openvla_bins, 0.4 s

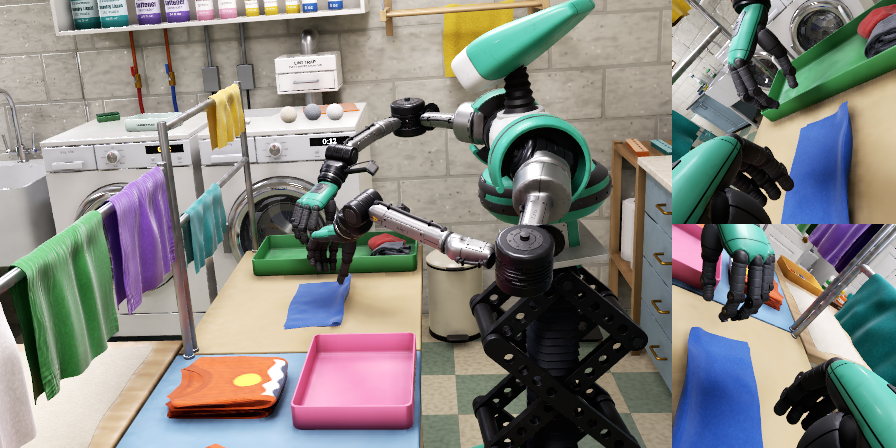R -39 38 1818, -2 99 14, -58 10 -81, 36, tips 15 21 125, 21 72 126, 4 72 126, -12 73 121, -28 75 109. L 0 100 1642, -10 90 41, 42 42 -80, 36, tips 15 -22 125, 21 -72 125, 4 -73 126, -12 -73 122, -28 -75 109. Base. Camera 675, -8 -95 -29

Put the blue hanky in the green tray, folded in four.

102 150 113 136 88 109 95 128 128 128 128 128 128 128 128 128 128 128 128 128 128 128 131 134 148 115 163 139 95 128 128 128 128 128 128 128 128 128 128 128 128 128 128 128 128 128 128
